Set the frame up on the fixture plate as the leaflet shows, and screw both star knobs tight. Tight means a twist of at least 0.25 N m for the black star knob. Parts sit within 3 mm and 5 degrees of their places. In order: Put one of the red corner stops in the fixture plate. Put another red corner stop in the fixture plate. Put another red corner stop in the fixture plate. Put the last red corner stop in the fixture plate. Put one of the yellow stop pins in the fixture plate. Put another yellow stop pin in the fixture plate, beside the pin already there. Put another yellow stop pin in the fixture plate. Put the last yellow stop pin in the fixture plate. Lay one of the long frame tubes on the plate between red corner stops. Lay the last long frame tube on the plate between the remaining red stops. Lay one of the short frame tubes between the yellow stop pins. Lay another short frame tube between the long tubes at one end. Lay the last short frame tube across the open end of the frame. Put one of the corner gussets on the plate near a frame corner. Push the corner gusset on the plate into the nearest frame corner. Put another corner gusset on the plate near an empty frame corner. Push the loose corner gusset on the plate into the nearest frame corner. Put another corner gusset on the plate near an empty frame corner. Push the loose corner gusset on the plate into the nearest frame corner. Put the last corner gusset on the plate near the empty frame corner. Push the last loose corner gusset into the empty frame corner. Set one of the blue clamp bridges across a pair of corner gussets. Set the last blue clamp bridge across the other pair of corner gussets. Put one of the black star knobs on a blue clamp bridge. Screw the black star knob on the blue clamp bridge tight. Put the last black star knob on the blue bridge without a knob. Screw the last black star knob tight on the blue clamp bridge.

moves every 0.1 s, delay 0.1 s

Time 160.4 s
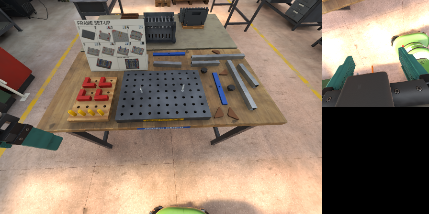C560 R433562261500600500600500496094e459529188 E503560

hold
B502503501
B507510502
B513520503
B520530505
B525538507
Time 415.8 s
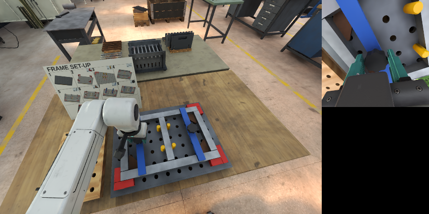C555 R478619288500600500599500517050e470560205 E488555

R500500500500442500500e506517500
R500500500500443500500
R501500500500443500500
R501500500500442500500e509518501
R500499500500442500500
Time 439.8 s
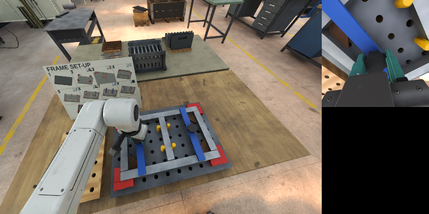C555 R478620288501600500590499456043e468552206 E488555

R499500498500532501500
hold
R498500499500502501500
hold
hold
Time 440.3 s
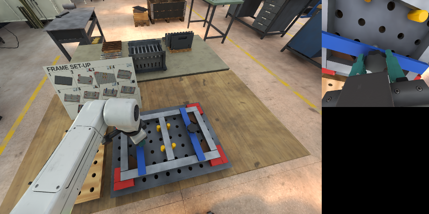C555 R478620288501600500567499426043e467551207 E488555

R498500498500509501500
R498500498500519501500
R498500499500523501500
R498500499500523501500e498493500
R498500499500523501500
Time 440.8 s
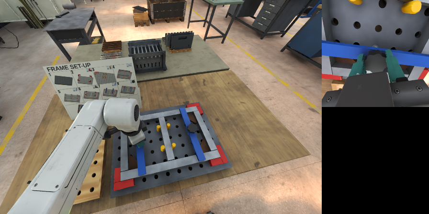C555 R478620288501600500545499411043e467549207 E488555

R498500499500523501500
R498500499501524501500
R498500499501524501500
R498500499501524501500e498491499
R498500499501524501500
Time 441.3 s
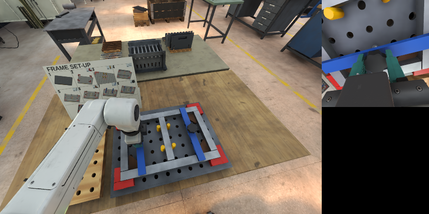C555 R478620288501600499499499400043e466546208 E488555

R498500499501524501500
R498500499501523500500
R498500500501518500500
R501500500500493500500
hold
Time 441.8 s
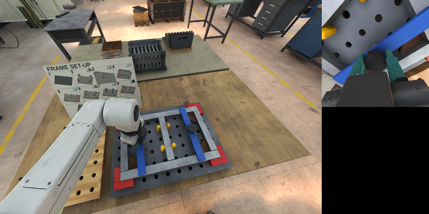C555 R478620288501600500471500404043e466544208 E488555

hold
hold
hold
R501499499499502500500
R501499499499506500500
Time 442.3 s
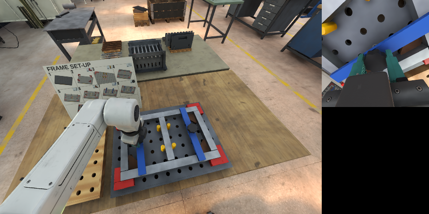C555 R478620288500600500479500402043e466545208 E488555

hold
hold
hold
R501499499500505500500
R502499499500508500500
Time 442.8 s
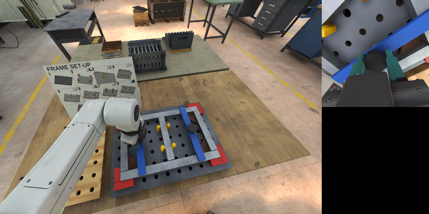C555 R478620288500600500473500404043e466544208 E488555

R501499499500507500500
hold
hold
R500500500500500500500
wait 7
R500500500500500500514
R500500500500500500511
hold
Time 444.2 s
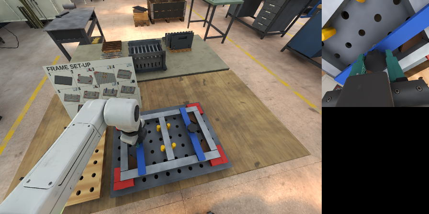C555 R478620288500600500470500405043e466544208 E488555

hold
hold
hold
R500499500500500500516
R501491500500501500500
R501479499499502500500
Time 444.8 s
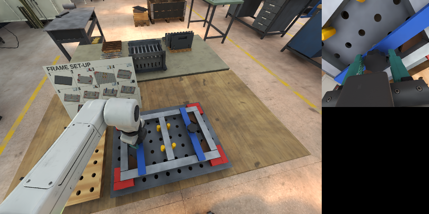C555 R478620288500600500470500405054e466544208 E488555

R503466500
R507456501500500500500e499491500
R516452503e499494501
R525452504e500499510
R530455506e499500515
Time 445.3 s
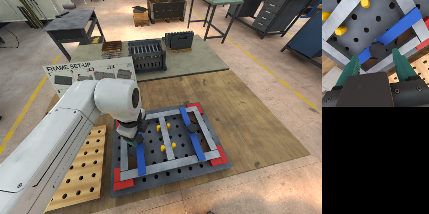C555 R483599288500600500468500405070e465539209 E488555

R530459506e500503520
R526465505e500504519
R521472504e501507518
R513483503e501507513
R506493501
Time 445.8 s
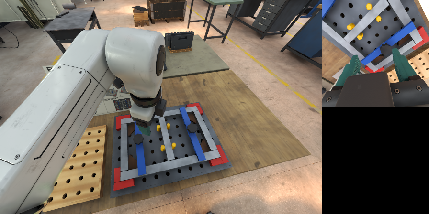C555 R496580291500600500468500405070e465541218 E488555

hold
hold
hold
hold
hold
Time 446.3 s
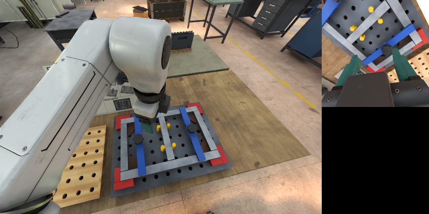C555 R497580291500600499468500405070e465541218 E488555

hold
hold
hold
hold
hold
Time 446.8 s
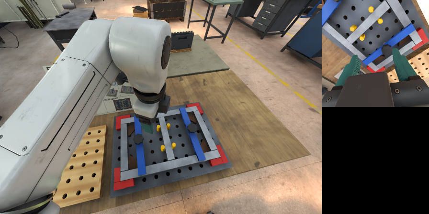C555 R497580291500600499468500405070e465541218 E488555

done
